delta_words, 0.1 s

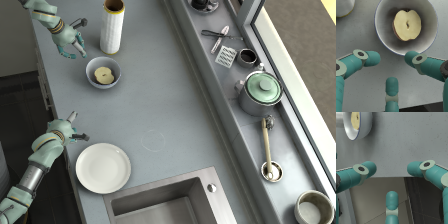R -88 1612 849, 21 65 73, -46 73 -51, 45, tips 0 -31 147, 26 15 147, -26 15 147. L -79 1597 1147, 52 85 -3, 63 -41 -66, 36, tips 0 27 147, 22 -13 146, -22 -13 146. Camera 1738, 14 86 49, 99 -16 0

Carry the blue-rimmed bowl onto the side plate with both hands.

R right 6 down 19 away 26 tipaway 1 ccw 8 tipright 11 open 1t500500500i500501500m500500500 L right 5 down 21 away 12 tipnear 2 ccw 4 tipright 1 open 1t500500500i500500500m500500500
